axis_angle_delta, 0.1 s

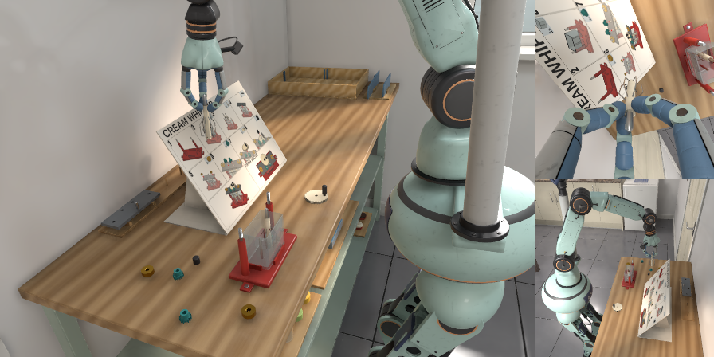R 501 131 1139, 15 -2 -99, -53 84 -9, 5, tips 0 -6 145, 15 8 145, -7 3 145. Base. Camera 5 855 1421, 38 -79 -49, -91 -40 -7

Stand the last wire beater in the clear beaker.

position: -3.4 3.0 -2.7; rotation: 0.64 0.77 0.00 1.0; gripper: 0.0; thumb: 0.0 0.9 -0.5; index: -1.5 -1.1 -1.0; middle: 1.0 -0.4 -0.6
